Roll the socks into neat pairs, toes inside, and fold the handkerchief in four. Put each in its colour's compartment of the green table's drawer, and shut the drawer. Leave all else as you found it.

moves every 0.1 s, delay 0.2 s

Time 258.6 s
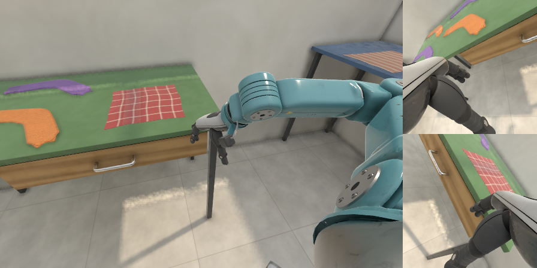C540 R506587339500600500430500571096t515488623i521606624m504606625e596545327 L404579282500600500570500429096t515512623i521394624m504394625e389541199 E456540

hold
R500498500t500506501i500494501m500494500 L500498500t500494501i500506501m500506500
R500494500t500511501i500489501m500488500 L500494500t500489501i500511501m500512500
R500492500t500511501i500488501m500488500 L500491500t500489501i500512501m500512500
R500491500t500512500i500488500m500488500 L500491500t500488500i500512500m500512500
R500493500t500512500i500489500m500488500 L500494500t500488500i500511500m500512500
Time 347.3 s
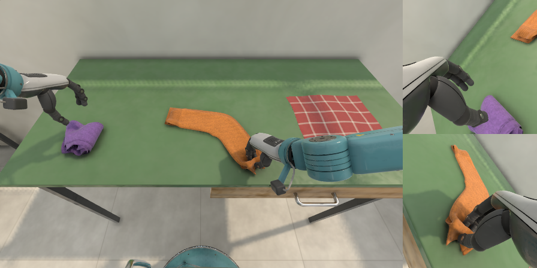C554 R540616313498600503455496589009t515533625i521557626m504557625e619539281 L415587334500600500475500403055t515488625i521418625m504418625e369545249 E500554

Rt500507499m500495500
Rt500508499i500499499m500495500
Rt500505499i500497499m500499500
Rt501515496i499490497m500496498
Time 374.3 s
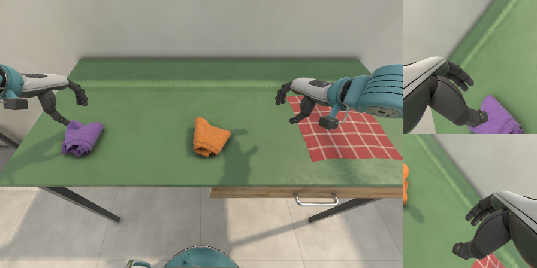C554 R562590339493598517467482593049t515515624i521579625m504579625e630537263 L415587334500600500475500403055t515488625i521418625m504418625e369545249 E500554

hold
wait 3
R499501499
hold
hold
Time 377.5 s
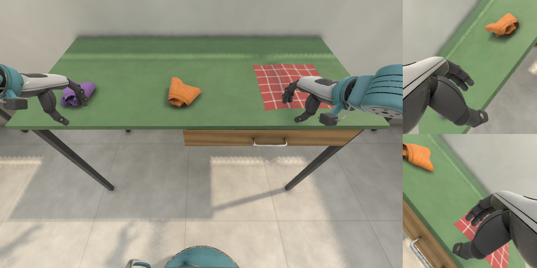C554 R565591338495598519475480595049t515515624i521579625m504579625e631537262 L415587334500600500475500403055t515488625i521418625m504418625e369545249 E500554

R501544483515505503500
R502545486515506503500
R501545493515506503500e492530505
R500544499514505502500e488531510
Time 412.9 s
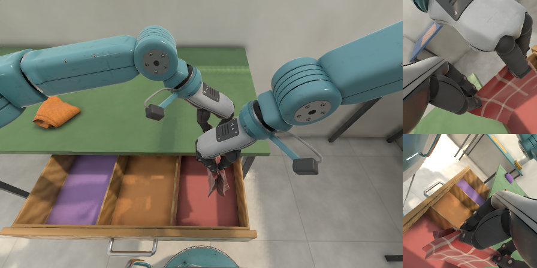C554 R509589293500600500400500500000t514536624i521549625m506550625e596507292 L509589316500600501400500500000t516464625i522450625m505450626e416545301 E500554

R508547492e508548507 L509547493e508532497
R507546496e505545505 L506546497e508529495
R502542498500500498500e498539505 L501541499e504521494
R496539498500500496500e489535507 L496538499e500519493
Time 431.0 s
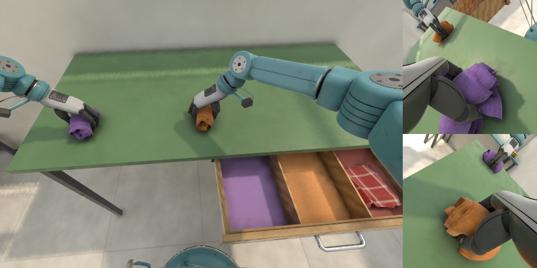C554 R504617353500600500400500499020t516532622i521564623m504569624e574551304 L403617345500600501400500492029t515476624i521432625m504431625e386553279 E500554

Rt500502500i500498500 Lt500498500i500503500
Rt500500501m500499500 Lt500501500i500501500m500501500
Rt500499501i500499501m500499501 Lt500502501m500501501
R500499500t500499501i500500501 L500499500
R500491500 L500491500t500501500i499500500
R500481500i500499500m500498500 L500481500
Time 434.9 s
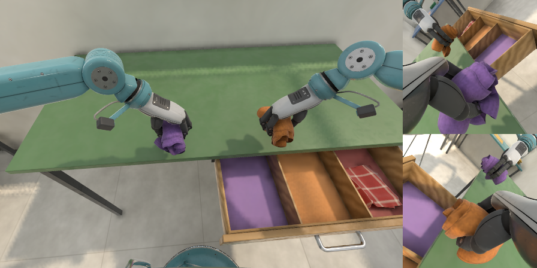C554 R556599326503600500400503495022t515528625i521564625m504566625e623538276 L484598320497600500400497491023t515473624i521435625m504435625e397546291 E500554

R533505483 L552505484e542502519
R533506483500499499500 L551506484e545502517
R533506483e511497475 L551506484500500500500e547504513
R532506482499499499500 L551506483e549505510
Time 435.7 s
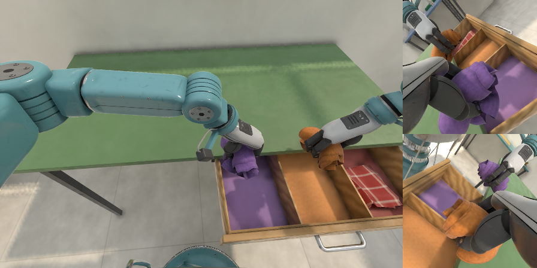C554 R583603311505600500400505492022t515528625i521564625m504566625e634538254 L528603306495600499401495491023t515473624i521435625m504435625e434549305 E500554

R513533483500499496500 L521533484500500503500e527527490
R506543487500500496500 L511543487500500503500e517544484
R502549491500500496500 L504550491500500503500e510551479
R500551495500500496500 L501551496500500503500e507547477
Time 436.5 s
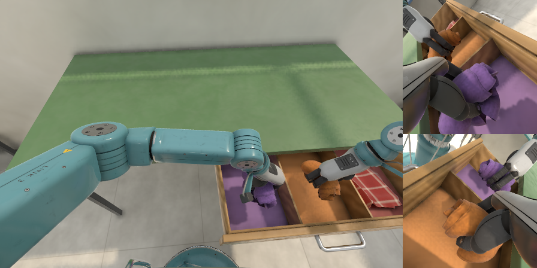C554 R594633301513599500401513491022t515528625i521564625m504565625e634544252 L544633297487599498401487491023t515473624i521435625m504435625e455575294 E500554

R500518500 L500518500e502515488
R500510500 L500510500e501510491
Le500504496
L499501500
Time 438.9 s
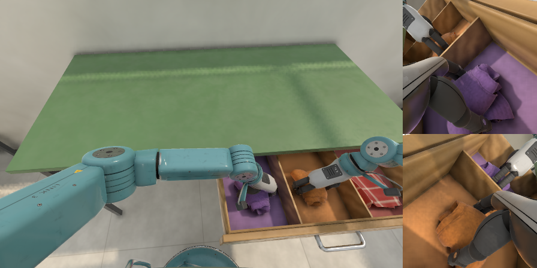C554 R594646301514599501401514491080t515499625i521594626m504594625e632549257 L544646297486599499401486491080t515501624i522406625m504406625e456583288 E500554

R500474499 L500474500
R500467500500500501500 L500467500500500499500
R501462500500500502500 L500461500500500498500
R501457500499500503500 L500456500500500497500e494483513
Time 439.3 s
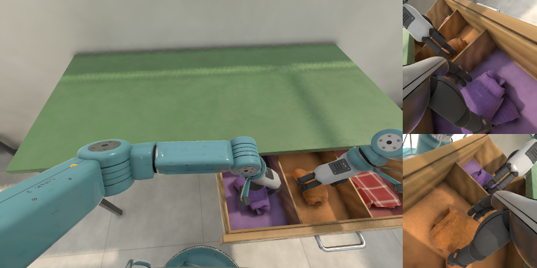C554 R594636301514599501401514491080t515499625i521594626m504594625e633546254 L544636297487599499401487491080t515501624i522406625m504406625e455580290 E500554

R501454500499500504500 L500454500500500497500e494473518
R500457501499500504500 L499458500501500497500e494469518
R500465500499500503500 L500465500500500497500e495469516
R500480500 L500479500e497480510
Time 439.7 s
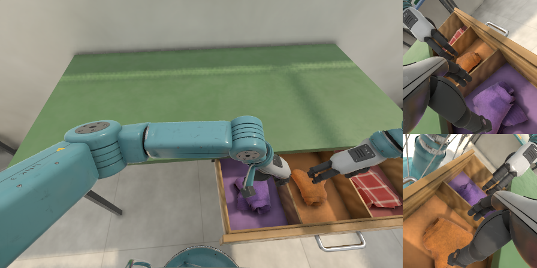C554 R594617301509600501401509491080t515499625i521594626m504594625e636541247 L544617297491600499401491491080t515501624i522406625m504406625e452573296 E500554

R500493500500500501500 Le499492504
hold
hold
hold
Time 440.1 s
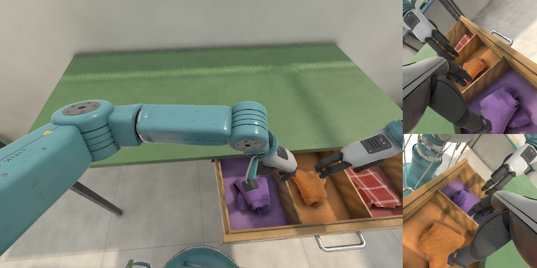C554 R594610301507600501401507491080t515499625i521594626m504594625e636539244 L544610297493600499401493491080t515501624i522406625m504406625e451564300 E500554

hold
hold
R500501500
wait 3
B497498501
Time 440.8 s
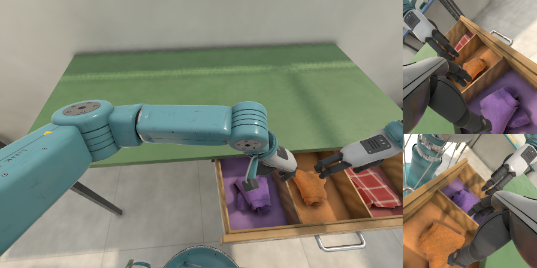C554 R594610301507600501401507491080t515499625i521594626m504594625e636539244 L544610297493600499401493491080t515501624i522406625m504406625e451564300 E500554

B489493503
B476487507
B463480511
B454475514
B450472515
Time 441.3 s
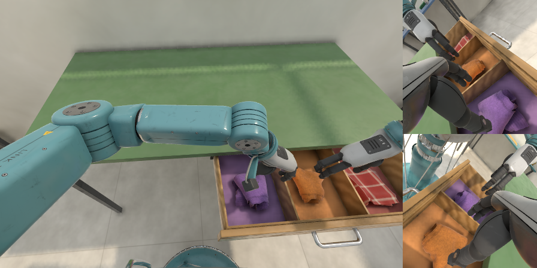C554 R594610301507600500401507491080t515499625i521594626m504594625e636539243 L544610297493600499401493491080t515501624i522406625m504406625e451564299 E500554

B449472515
L500500500 B453474514
B461479512
B472485508
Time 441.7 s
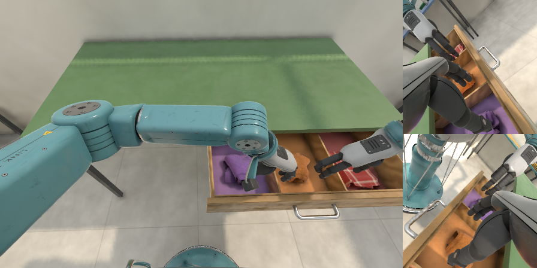C554 R594610301507600501401507491080t515499625i521594626m504594625e636539244 L544610297493600499401493491080t515501624i522406625m504406625e451564300 E500554

B485492504
hold
hold
hold
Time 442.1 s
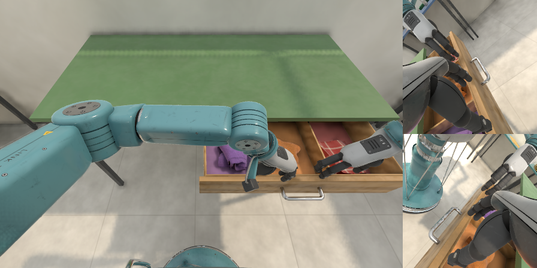C554 R593610302507600501401507491080t515499625i521594626m504594625e636539244 L544610297493600499401493491080t515501624i522406625m504406625e451564301 E500554

hold
hold
hold
hold
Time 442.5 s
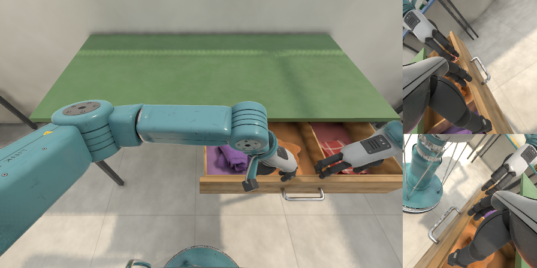C554 R594610301507600501401507491080t515499625i521594626m504594625e636539244 L544610297493600499401493491080t515501624i522406625m504406625e451564300 E500554

hold
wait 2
Re500504499 Le499500500
hold
hold
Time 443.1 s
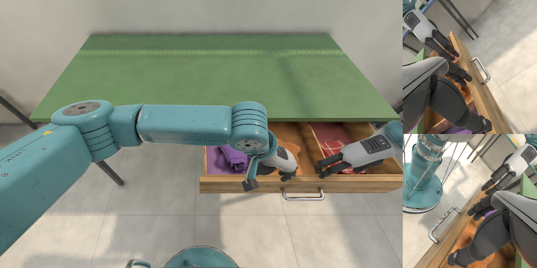C554 R594610302507600501401507491080t515499625i521594626m504594625e636539244 L544610297493600499401493491080t515501624i522406625m504406625e451564300 E500554

hold
R499500500m500499500e500504498 L497499501500499500500e500501500
R495500498501503502500t500506500i500495500m500494500e501502494 L484497505500496500500e484500502
R491501496502507503500t500511500i500489500m500488500 L469495509500492500500e469499503
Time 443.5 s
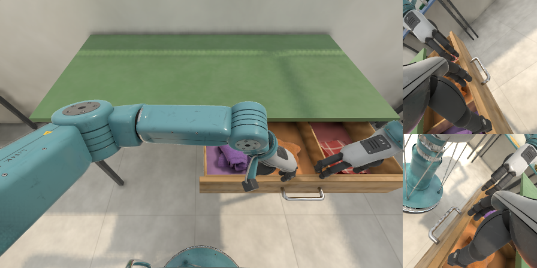C554 R594610302507600501401507491080t515499625i521594626m504594625e636540243 L544610297493600499401493491080t515501624i522406625m504406625e451564300 E500554

R488500496504510504500t500511500i500489500m500488500 L457493513501488499500e457498502
R486501494504511506500t500511500i500489500m500488500 L451492514501486499500
R486502493504511506500t500510500i500489500m500488500 L449491515500486500500
R486502494504511506500t500510500i500488500m500488500 L448491515500486500500
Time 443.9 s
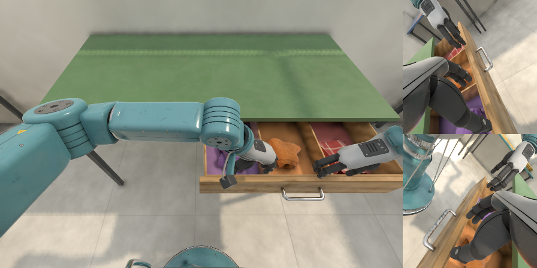C554 R589610300502600504400502502059t515509625i521583626m504583625e637539240 L530608301494600499403494477080t515501624i522406625m504406625e439564301 E500554

R485501494504511506500t500509500i500487500m500488500 L448491515500486500500
R485501494504511506500t500510500i500494500m500495500 L448491515500486500500
R485501494504512506500t500510500i500494500m500495500 L449491515500486500500
R486502494504512505500t500504499i500495499 L449492515501486500500
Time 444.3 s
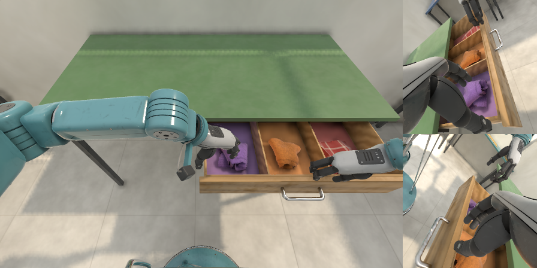C554 R583611298495599510402493518033t515521625i521569626m504568625e637535234 L508604307495600498409495458080t515501624i522406625m504406625e418562297 E500554

R486502493504511505500t501514496i499486497m500492498 L449492516501486500500e457487478
R485501493505511506500t500501500i500499500m500499500 L449491516500486500500
R485502494505511506500t501509498i500496499m500498499 L449490516500486500500
R484502494504511506500t499496502i500506501m500502501 L448492515500486500500
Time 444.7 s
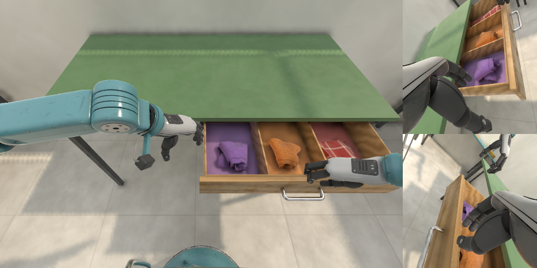C554 R577612295489598517407484534014t516532623i521559624m504562624e637532230 L486600314497600499420497440080t515501624i522406625m504406625e399559288 E500554

R484502494504511505500 L448492515501486500500
R485502494504512506500i500504501 L449491515501486499500
R484505493505514507500 L450491515500486500500
R483508493507517509500 L450491515500486500500
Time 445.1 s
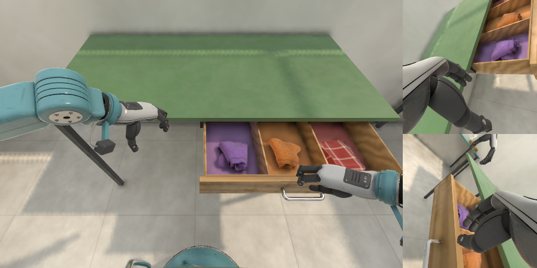C554 R570612293485596526416474547018t515530624i521564625m504564625e637530229 L464596320498600499434498425080t515501624i522406625m504406625e383553276 E500554

R483513493508520510500 L451492515501486500500
R482515493509523511500 L452492514501487500500
R482517492509524512500 L452492514500487499500
R483517493509525512500 L452492514500487499500
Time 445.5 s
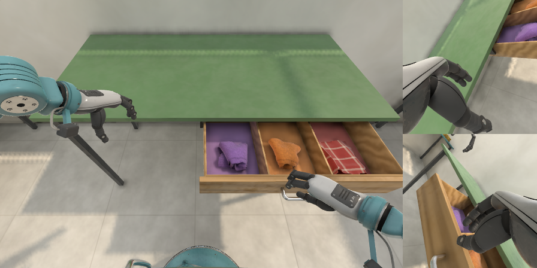C554 R563616290481590539435458564020t515529625i521564625m504564625e637534232 L443592326499600499451499413080t515501624i522406625m504406625e374548263 E500554

R483518493509525512500 L453492514501487500500
R484520494508523511500e479564505 L456492513501488500500
R488528497506517508500 L467494510500491500500
R493536502504511504500 L480496506500494500500
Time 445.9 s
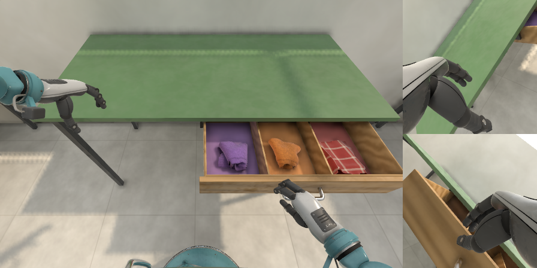C554 R555624288482581556469441575020t515529625i521564625m504564625e634557238 L423589332500600500468500405080t515501624i522406625m504406625e369543253 E500554

R497536510502506502500 L491499503
R499531515
R500518520
R500507525
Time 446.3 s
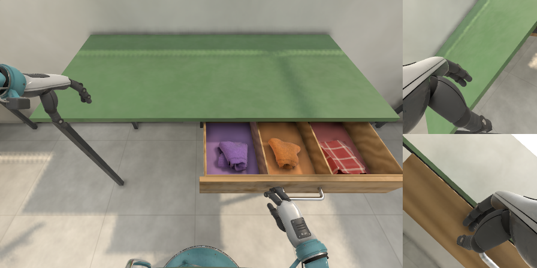C554 R552638290486576563484436575020t515529625i521564625m504564625e625576239 L415588334500600500475500403080t515501624i522406625m504406625e368542250 E500554

R501501532
R501500540m500504501
R501500545e497500520
R500500547m500506502e495500522
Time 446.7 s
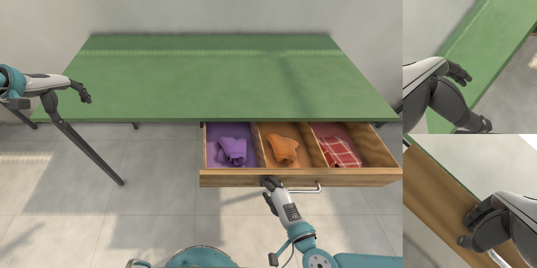C554 R552641301486576563484435575018t515529625i521564625m504561624e623579242 L415588334500600500475500403080t515501624i522406625m504406625e369542250 E500554

R500500548e494500521
R500499548m499507502e493501520
R500499548e492501521
R500499548m499507502
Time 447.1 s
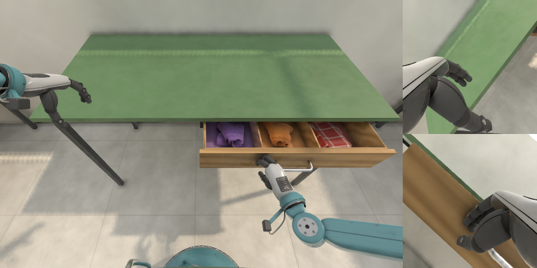C554 R552641320486577563484436575019t515529625i521564625m504562624e620580250 L415588334500600500475500403080t515501624i522406625m504406625e368542250 E500554

R500498547m500507502
R501498545
R501498537
R500498528m500507502
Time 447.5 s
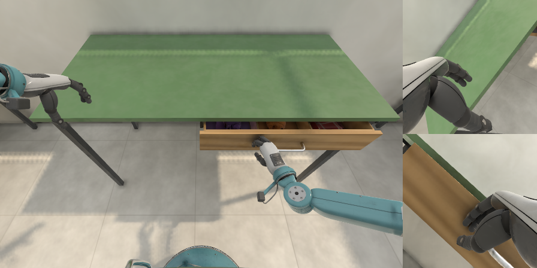C554 R552641338486577563484436575020t515529625i521564625m504563625e616581259 L415588334500600500475500403080t515501624i522406625m504406625e368542250 E500554

R500498520
R500498516
R500498513m500507502
R500498510
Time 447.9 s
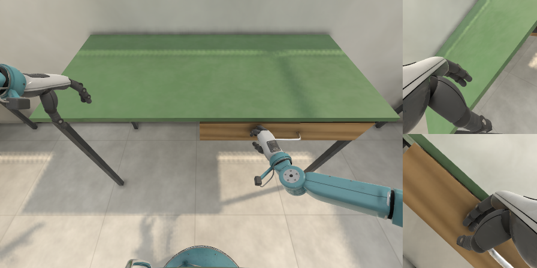C554 R552641349486577563484436575020t515529625i521564625m504564625e612581264 L415588334500600500475500403080t515501624i522406625m504406625e368542250 E500554

R500499506
hold
Rm499511503
hold
Rm499512503
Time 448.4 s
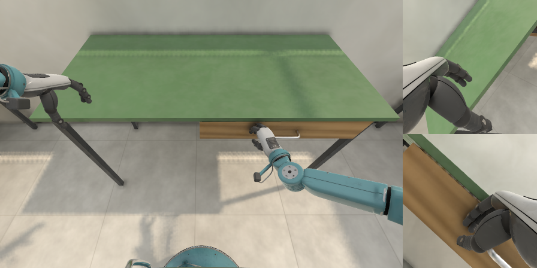C554 R552641351486576563484435575019t515529625i521564625m504561624e611582265 L415588334500600500475500403080t515501624i522406625m504406625e368542250 E500554

Rm499513503
hold
Rm499514504
Rm499515504 L499500502
L499501502
Rm500515504 L500501502
Rm500516503
hold
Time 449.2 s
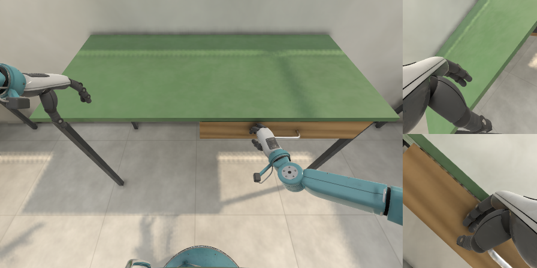C554 R552641351486576563484435575019t515529625i521564625m504562625e611582265 L415588334500600500475500403080t515501624i522406625m504406625e368542251 E500554

hold
R500497496t500495500i500505500m499521503
R500494486t500490500i500510500m499529502
R501491476t500486500i500514500m500531499
R501491468m500522497
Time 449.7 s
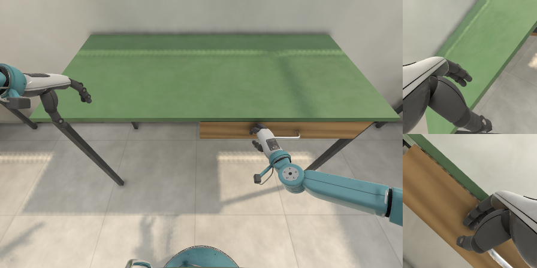C554 R552641349486576563484435575027t515527625i521567625m504572627e612582264 L415588334500600500475500403080t515501624i522406625m504406625e369542250 E500554

R500492464m500497499e515491486
R500491466m500486500
R500492470m500484500
R500494476
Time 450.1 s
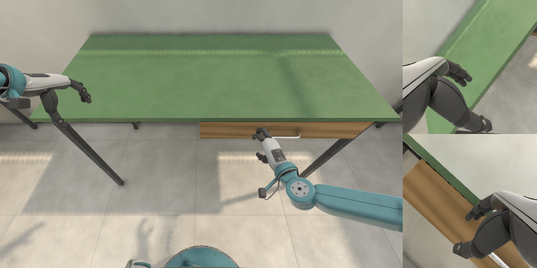C554 R552637336486577563484436575056t515515625i521579625m504592625e617579259 L415588334500600500475500403080t515501624i522406625m504406625e369542250 E500554

R500497487
R500499496
hold
hold
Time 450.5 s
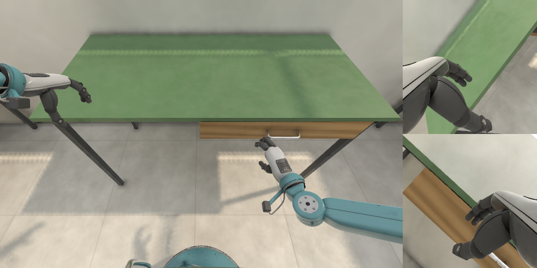C554 R552634328486577563484436575050t515514625i521579625m504580625e621577254 L415588334500600500475500403080t515501624i522406625m504406625e369542250 E500554

hold
hold
hold
hold
R499500500
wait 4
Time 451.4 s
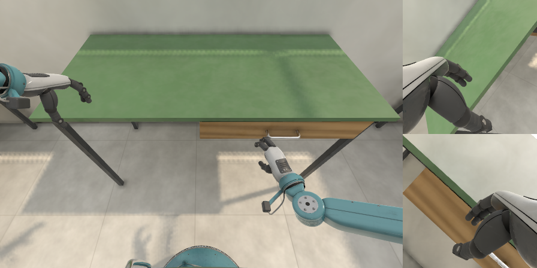C554 R552634328486577563484436575050t515514625i521579625m504580625e621577254 L415588334500600500475500403080t515501624i522406625m504406625e369542250 E500554

hold
hold
hold
hold
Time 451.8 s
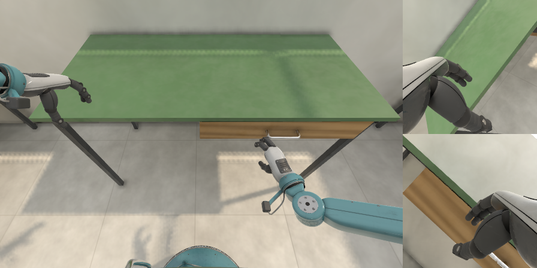C554 R552634328486577563484436575050t515514625i521579625m504580625e621577254 L415588334500600500475500403080t515501624i522406625m504406625e369542250 E500554

hold
hold
hold
hold
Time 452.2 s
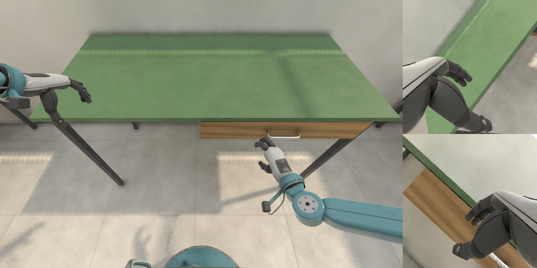C554 R552634328486577563484436575050t515514625i521579625m504580625e621577254 L415588334500600500475500403080t515501624i522406625m504406625e369542250 E500554

done
